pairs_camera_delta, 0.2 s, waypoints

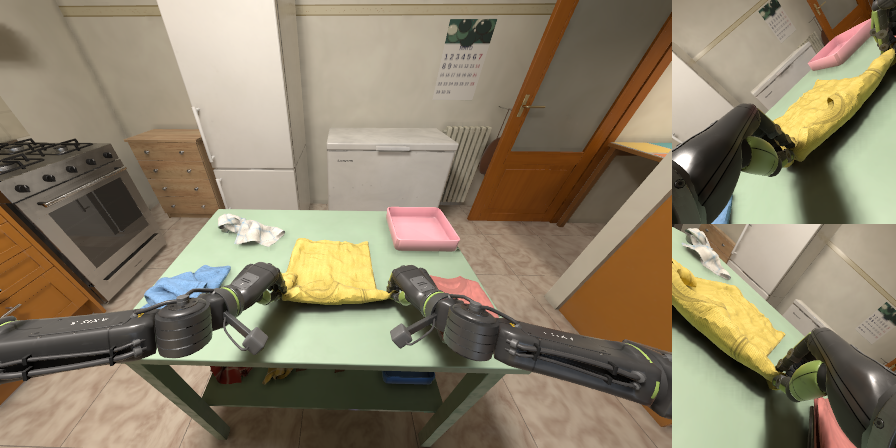R 142 168 557, -12 47 87, -25 -87 43, 0, tips 15 37 124, 21 51 126, 2 48 125, -13 47 122, -28 49 109. L -133 160 530, 18 49 85, -36 84 -41, 0, tips 14 -40 124, 22 -52 126, 2 -47 123, -13 -47 122, -28 -49 109. Base. Camera 1308, 0 -81 -58

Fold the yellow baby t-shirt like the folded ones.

R: position x=-1 y=+16 z=-6 rotation rx=-1.1 ry=-0.1 rz=-0.7 thumb thumb_x=+5 thumb_y=+40 thumb_z=-23 index index_x=-3 index_y=-26 index_z=-14 middle middle_x=+3 middle_y=-11 middle_z=-7 ring ring_x=+0 ring_y=+0 ring_z=+0 little little_x=+0 little_y=+0 little_z=+0 | L: position x=+0 y=+29 z=-7 rotation rx=-1.1 ry=+1.2 rz=+0.9 thumb thumb_x=+6 thumb_y=-38 thumb_z=-22 index index_x=-4 index_y=+27 index_z=-14 middle middle_x=+2 middle_y=+8 middle_z=-5 little little_x=+0 little_y=+0 little_z=+0 | base forward=+0 left=+0 turn_left=+0.0
